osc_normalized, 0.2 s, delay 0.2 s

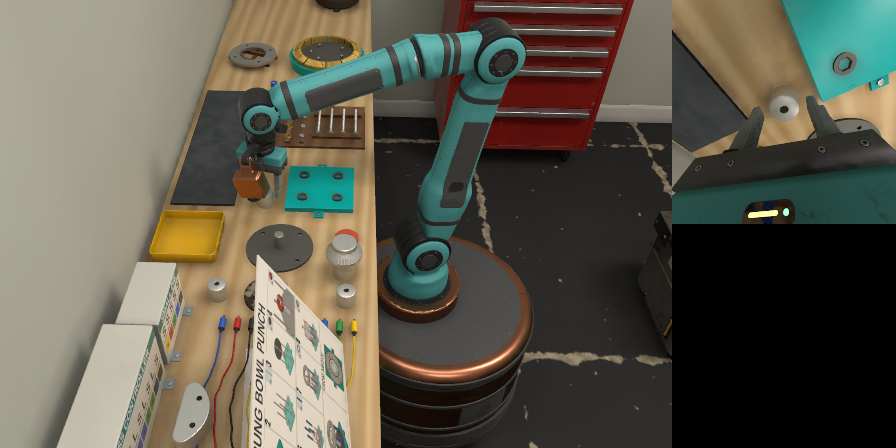R 437 209 46, 0 0 -100, -100 -1 0, 60. Camera -95 1352 1061, 22 -71 -67, -95 -30 1

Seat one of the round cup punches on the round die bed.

[0.001, 0.000, -0.005, 0.000, 0.000, 0.000, -0.09]
